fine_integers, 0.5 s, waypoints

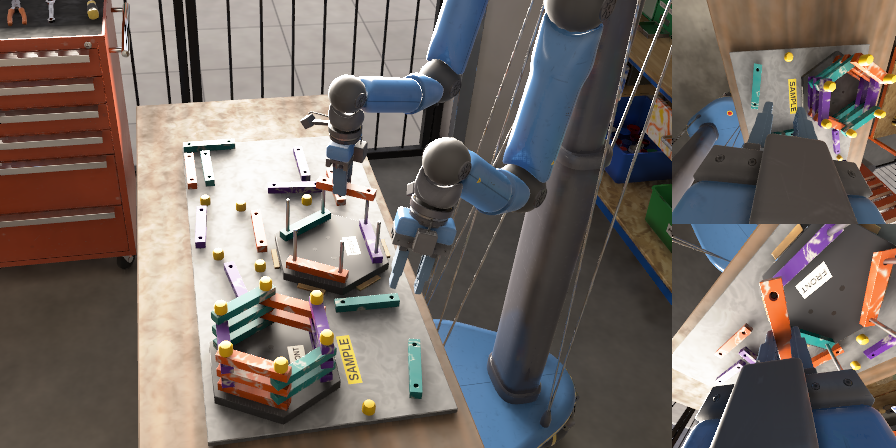R 418 18 1016, 0 0 -100, 50 87 0, 21. L 397 438 1115, 24 16 -96, 95 -25 19, 32. Base. Camera 743 1385 2020, -18 -76 -62, -98 19 4
41790,1756,101644,8127,30329,-60,2093,39691,43775,111480,24319,19068,4546,3194,0,0,0

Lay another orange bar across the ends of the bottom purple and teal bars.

41826,1763,96227,8128,30329,-59,0,39696,43774,111476,24320,19068,4545,3194,-14,18,2
